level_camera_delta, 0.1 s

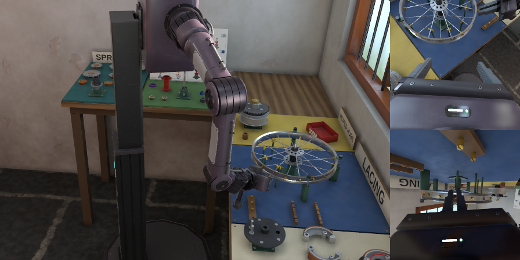R 284 874 1193, 64 43 64, -75 14 65, 7. L 164 776 1474, 45 76 -47, -72 0 -69, 110. Base. Camera 952, 2 50 87, 100 -4 0

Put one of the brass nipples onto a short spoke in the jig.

R502500503500500500493 L500500500 B500500500
